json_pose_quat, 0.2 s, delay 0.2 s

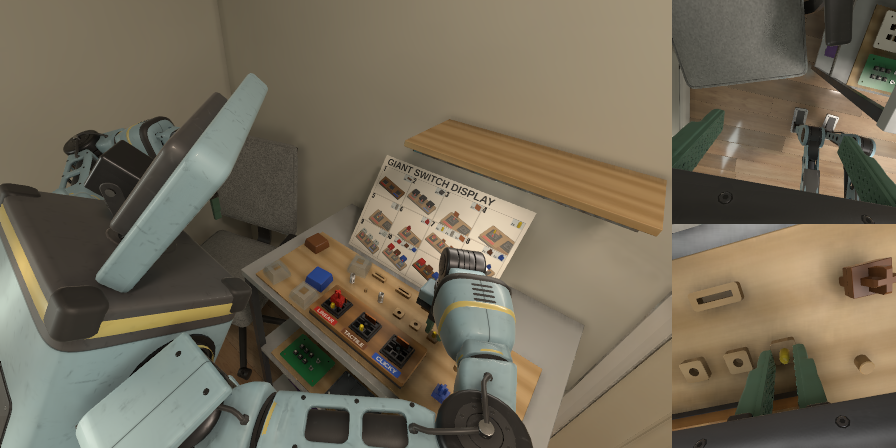R 547 -383 36, 0 0 -100, -1 -100 0, 19. L 383 309 122, 0 0 -100, 0 -100 0, 110. Base. Camera 58 -479 658, 61 52 -60, 67 -74 5
{"right": {"position": [0.547, -0.383, 0.036], "rotation": [0.000, 1.000, -0.003, 0.000], "gripper": 0.019}, "left": {"position": [0.383, 0.309, 0.122], "rotation": [0.000, 1.000, 0.001, 0.000], "gripper": 0.110}, "base": [0.000, 0.000, 0.000]}

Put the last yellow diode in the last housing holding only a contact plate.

{"right": {"position": [0.547, -0.383, 0.034], "rotation": [0.000, 1.000, -0.003, 0.001], "gripper": 0.008}}
